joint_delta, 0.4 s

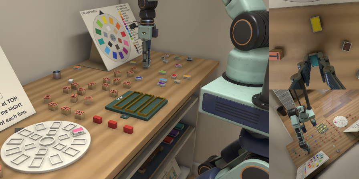R joints 24 44 10 88 -9 48 -33, 566 -163 26, 1 0 -100, 38 -92 0, 18. Torso joints 302. Base. Camera -229 817 435, 61 -69 -40, -75 -66 0

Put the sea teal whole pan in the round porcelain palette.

R485429535554487518504494 B500500500
